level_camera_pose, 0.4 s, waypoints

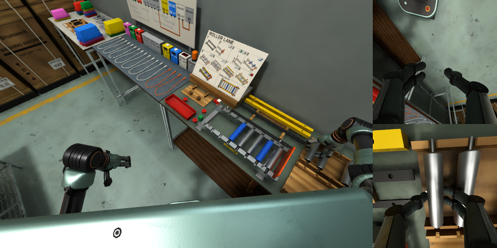R 690 701 292, 0 100 0, 71 0 -70, 26, tips 0 -21 145, 12 22 146, -12 22 146. L -292 602 184, -2 98 20, -97 3 -23, 36, tips 0 27 145, 12 -26 146, -12 -26 147. Base. Camera 731, 0 83 56, 100 0 0
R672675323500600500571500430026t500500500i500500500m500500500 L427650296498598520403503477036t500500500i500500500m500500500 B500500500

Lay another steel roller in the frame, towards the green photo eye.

R671664324500600500571500430010t500532483i500473489m500472488 L427650296498598521403503477036i500499500
